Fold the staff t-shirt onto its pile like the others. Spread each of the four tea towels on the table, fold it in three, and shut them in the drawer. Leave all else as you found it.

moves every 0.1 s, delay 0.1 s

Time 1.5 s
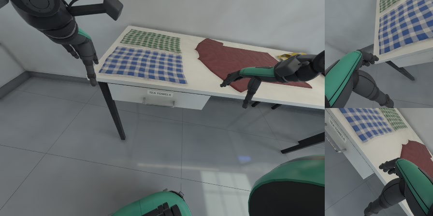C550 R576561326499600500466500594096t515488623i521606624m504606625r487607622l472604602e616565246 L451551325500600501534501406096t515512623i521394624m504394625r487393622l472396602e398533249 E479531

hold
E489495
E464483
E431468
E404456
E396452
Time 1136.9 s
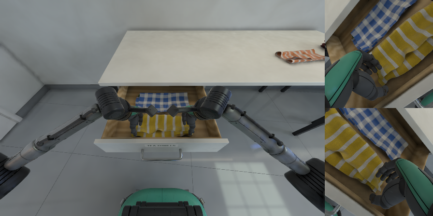C552 R525602304504596474487527595042t515518624i521576625m504575625r487576621l472578609e596579253 L471602304497596474488474404042t515482624i521425625m504425625r488424621l473422609e398574254 E500535

hold
hold
R500496500t500501500r501497500l500497500 L500496500t500499500r500503500l500503500
R500491501502500500500t501510499i500496500m500498500 L499490501502500500500t501491499i500503500m500502500
R501481503504500501500t500502500i500498500r500498500 L498480504504500500500t500497500i500501501r500501500l500502500
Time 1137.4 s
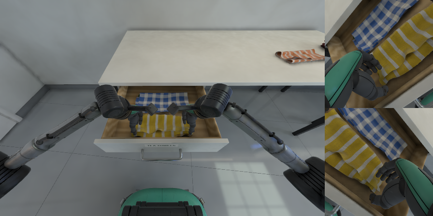C552 R525600304504596474487526595042t515519624i521576625m504575625r488574621l472577609e595579253 L472601304497596474488474404041t515481624i521425625m504425625r488426621l473423609e398574255 E500535

R503474505505500501500t500507499i500497500 L496473505505500500500t500494499i500502500r500501500l500501500
R505468508506500501500t501516496i500491498m500495499 L494469508505500499500t501485497i500508499m500505499
R506468510506500501500t500501500i500499500m500499500 L492468510506500499500t500502500i500502500m500501500
R510468513507500501500t500493502 L489469512507500499500
R513471514507499501500 L486470514507501499500
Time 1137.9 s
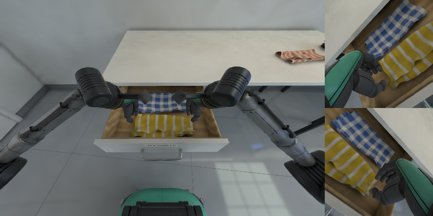C552 R528585309502599485486515598029t515527623i521570625m504572625r487573621l472575609e596575258 L468585309498599485488485402031t516475624i521429625m504428625r488427621l473425609e396569258 E500535

R518472516507499501500 L481472516507501499500
R522474517506499501500t500498500 L477473517507500499500
R527476519507500501500 L473476518507500499500
R529478520507499501500 L471478520507501499500
R529482519506499501500 L470483520506501500500
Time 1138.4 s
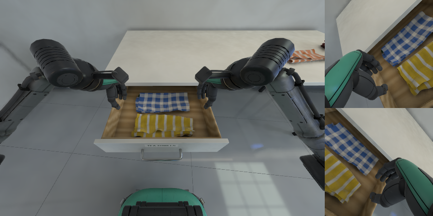C552 R540572319500600497484503599036t515521625i521572625m504572625r487573621l472575609e603569256 L456572318500600497487497401035t515478624i521428625m504428625r488427621l473425609e389562254 E500535

R528486518505500500500 L473486518505501500500
R521491513504500500500 L479491513504500499500
R513495508 L486494508503500499500
R506498504 L493498504
R502499501501500500500
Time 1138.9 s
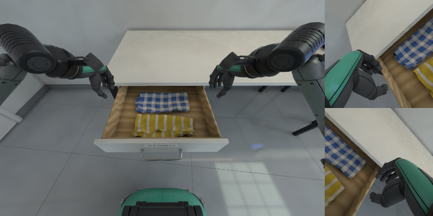C552 R549568325500600502484498599036t515521625i521572625m504572625r487573621l472575609e607567254 L447568325501600503486503401035t515478624i521428625m504428625r488427621l473425609e385559250 E500535

hold
hold
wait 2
B500499500
B501495500
B502490500
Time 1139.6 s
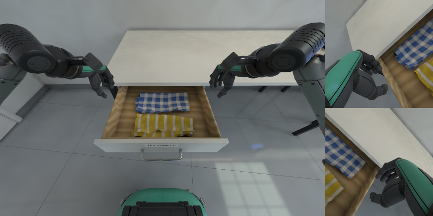C552 R549568326500600503484497599036t515521625i521572625m504572625r487573621l472575609e608567253 L447568325501600503486503401035t515478624i521428625m504428625r488427621l473425609e385559250 E500535

B502485500
B503480500
B504474500
B505469500
B505465500
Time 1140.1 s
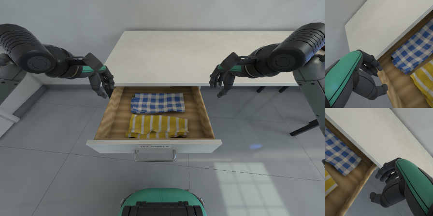C552 R549568326500600503484497599036t515521625i521572625m504572625r487573621l472575609e609567254 L447568325501600503486503401035t515478624i521428625m504428625r488427621l473425609e387559250 E500535

B506461500
B506456500
R501500500 B507451500
B508447500
B509443500
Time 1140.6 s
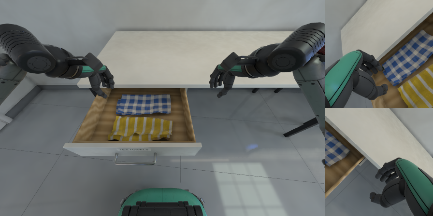C552 R549568326500600503484497599036t515521625i521572625m504572625r487573621l472575609e610567254 L447568325501600503486503401035t515478624i521428625m504428625r488427621l473425609e388559251 E500535

B509440500
B509436501
B510433501
B510431500
B511429500
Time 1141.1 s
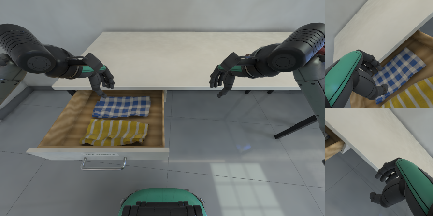C552 R549568326500600503484497599036t515521625i521572625m504572625r487573621l472575609e611567254 L447568325501600503486503401035t515478624i521428625m504428625r488427621l473425609e388559251 E500535

B511426500
B511424500
B511423500
B512422500
B512421500
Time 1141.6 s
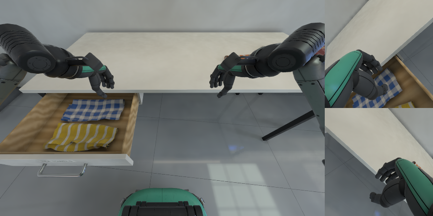C552 R549568326500600503484497599036t515521625i521572625m504572625r487573621l472575609e611567254 L447568325501600503486503401035t515478624i521428625m504428625r488427621l473425609e388559251 E500535

B512421500
B512421501
B512422501
B511423500
B511424500
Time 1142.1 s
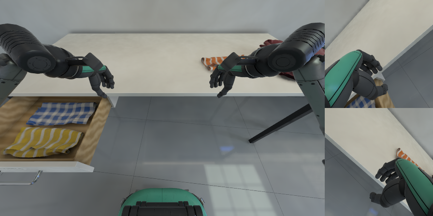C552 R549568326499600503484497599036t515521625i521572625m504572625r487573621l472575609e611567254 L447568325501600503486503401035t515478624i521428625m504428625r488427621l473425609e388559251 E500535

B511425500
B511426500
B510428500
B510431500
B510434500
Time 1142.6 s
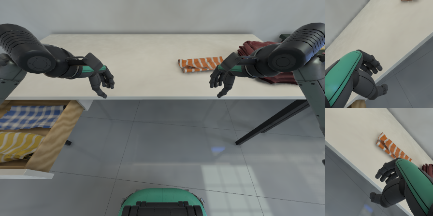C552 R549568326499600503484497599036t515521625i521572625m504572625r487573621l472575609e610567253 L447568325501600503486503401035t515478624i521428625m504428625r488427621l473425609e388559251 E500535

B510438500
B509441501
B508444500
B508448500
L500499499 B507452500
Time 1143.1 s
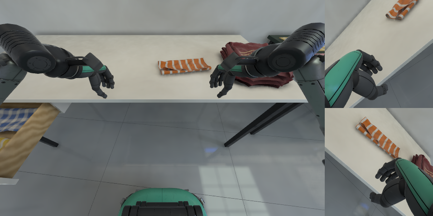C552 R549568326499600503484497599036t515521625i521572625m504572625r487573621l472575609e610567253 L447568325501600503486503401035t515478624i521428625m504428625r488427621l473425609e387559250 E500535

B506457500
B506461500
B505466500
R499499500 B504471500
B503476500
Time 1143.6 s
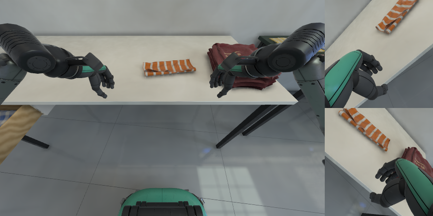C552 R549568326499600503484497599036t515521625i521572625m504572625r487573621l472575609e608567253 L447568325501600503486503401035t515478624i521428625m504428625r488427621l473425609e385559250 E500535

B503481500
B502486500
B502492500
hold
hold
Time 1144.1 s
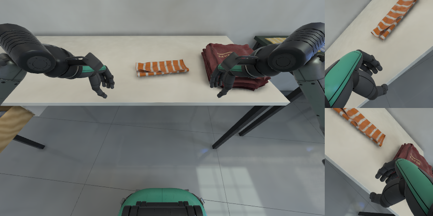C552 R549568326499600503484497599036t515521625i521572625m504572625r487573621l472575609e607567253 L447568325501600503486503401035t515478624i521428625m504428625r488427621l473425609e384559250 E500535

hold
hold
hold
hold
hold
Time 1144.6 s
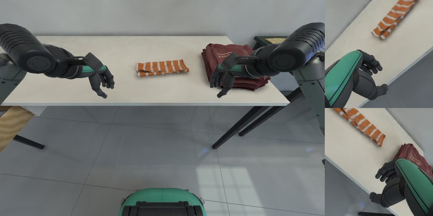C552 R549568326500600503484497599036t515521625i521572625m504572625r487573621l472575609e607567253 L447568325501600503486503401035t515478624i521428625m504428625r488427621l473425609e384559250 E500535

R499499500 L500500501
R497499503 L502499505
R493498507 L505498511
R486497515500499500500 L509498523
R480495523501498500500 L513498534501500500500
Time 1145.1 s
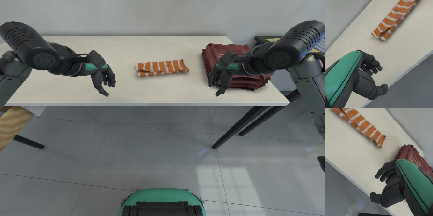C552 R547567328500600503484497599036t515521625i521572625m504572625r487573621l472575609e606567255 L448567328501600503486503401035t515478624i521428625m504428625r488427621l473425609e386560252 E500535

R475495531501498500500 L516498543
R473496535501498500500 L518498547
R474497537501497500500 L518499548
R477498539 L517499547502500500500
R481499541501498501500 L516499545
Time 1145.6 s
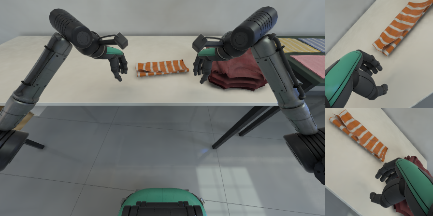C552 R533566346500600503479497598036t515521625i521572625m504572625r487573621l472575609e591565272 L457567352501600503486503401035t515478624i521428625m504428625r488427621l473425609e403560271 E500535

R484499542501498501500 L516500543
R487501544501497501500 L515502542
R488504545501497500500 L513504541
R489508547501498500500 L513507540
R490510548501498500500 L512510539500499500500
